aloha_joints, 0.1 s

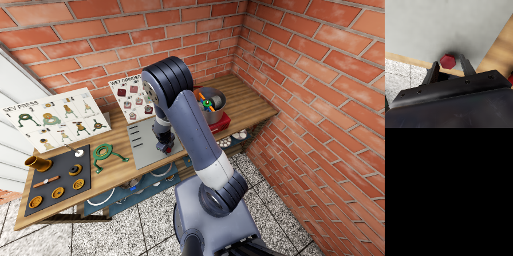R joints -26 45 107 0 28 -16, 390 163 38, 0 0 -100, 67 -74 0, 52. Torso joints 541. Base. Camera 10 132 757, 55 -18 -81, -31 -95 0
[-0.459, 0.794, 1.865, -0.001, 0.485, -0.278, 0.47, 0.541, 0.000, 0.000, 0.000]

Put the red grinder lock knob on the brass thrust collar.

[-0.456, 0.809, 1.865, 0.006, 0.468, -0.293, 0.47, 0.541, 0.000, 0.000, 0.000]
